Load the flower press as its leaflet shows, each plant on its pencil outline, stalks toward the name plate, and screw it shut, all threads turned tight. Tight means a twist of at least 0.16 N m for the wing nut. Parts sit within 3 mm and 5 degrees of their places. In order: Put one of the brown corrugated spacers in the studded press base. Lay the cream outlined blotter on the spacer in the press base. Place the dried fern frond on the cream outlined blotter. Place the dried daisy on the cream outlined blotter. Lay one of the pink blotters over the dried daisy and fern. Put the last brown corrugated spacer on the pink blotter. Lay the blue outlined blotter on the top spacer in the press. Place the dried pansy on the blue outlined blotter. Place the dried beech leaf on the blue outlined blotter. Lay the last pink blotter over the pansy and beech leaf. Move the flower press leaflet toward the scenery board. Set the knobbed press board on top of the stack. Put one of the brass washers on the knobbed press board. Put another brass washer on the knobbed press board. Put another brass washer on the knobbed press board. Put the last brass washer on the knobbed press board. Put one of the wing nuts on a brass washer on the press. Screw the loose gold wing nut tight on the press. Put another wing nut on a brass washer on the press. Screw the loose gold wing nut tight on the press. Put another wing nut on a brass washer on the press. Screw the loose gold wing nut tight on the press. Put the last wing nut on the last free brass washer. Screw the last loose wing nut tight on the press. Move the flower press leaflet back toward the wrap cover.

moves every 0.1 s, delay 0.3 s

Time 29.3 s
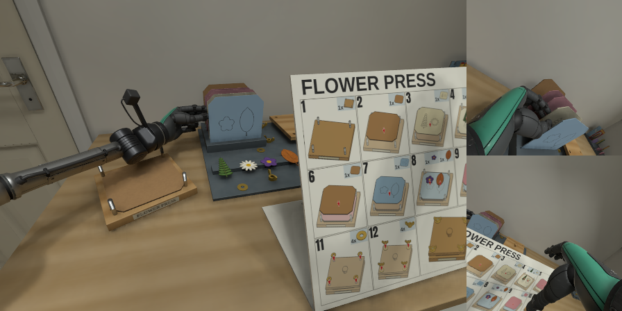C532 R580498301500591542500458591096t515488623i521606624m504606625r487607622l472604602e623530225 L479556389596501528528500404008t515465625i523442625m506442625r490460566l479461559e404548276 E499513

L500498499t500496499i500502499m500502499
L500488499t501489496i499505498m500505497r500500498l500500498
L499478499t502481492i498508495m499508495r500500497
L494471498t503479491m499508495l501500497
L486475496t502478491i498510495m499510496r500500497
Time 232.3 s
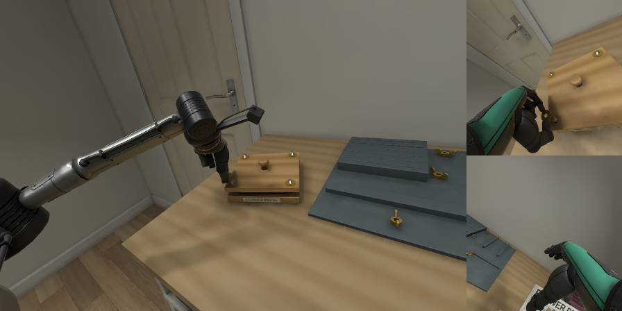C525 R609501233526591533556458571096t515488623i521606624m504606625r487607622l472604602e595532146 L478570363499600502507502400009t518470607i518437608m506455564r490457557l478459552e401538308 E539511

L502501497499500500500
hold
L500499500
hold
hold
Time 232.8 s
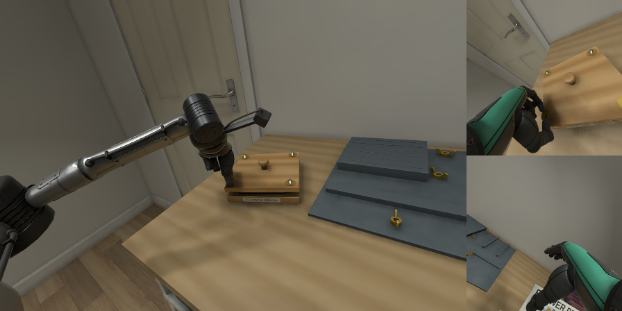C525 R609501233526591533556458571096t515488623i521606624m504606625r487607622l472604602e595532146 L480572361499600500508500400009t518470607i518437608m506455564r490457557l478459552e402538309 E539511

L500501500
L500502499501500500500
L500503500t499498499i500506497
L499503500
L499502501
L500502500
L500503500
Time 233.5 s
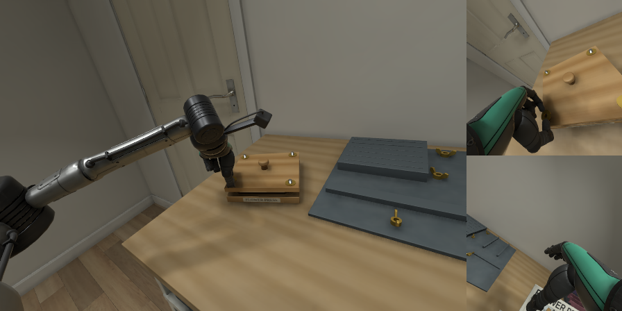C525 R609501233526591533556458571096t515488623i521606624m504606625r487607622l472604602e595532146 L480572361499600501508501400009t518470607i518438608m506455564r490457557l478459552e402538309 E539511

L500504499
L500504500
L500503500
L500502500
hold
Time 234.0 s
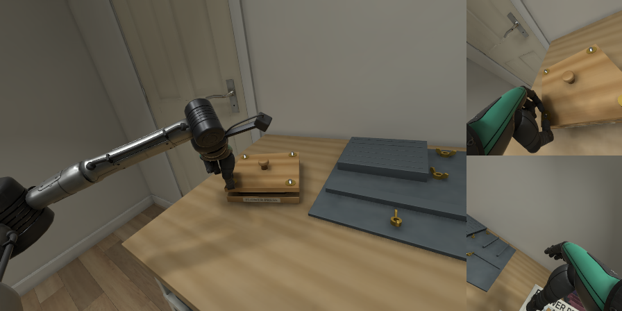C525 R609501233526591533556458571096t515488623i521606624m504606625r487607622l472604602e595532146 L480574361499600501508501400009t518470607i518438608m506455564r490457557l478459552e402538309 E539511

hold
hold
Li501504498
Lt500499499i500502499
Lt500501500i500499500
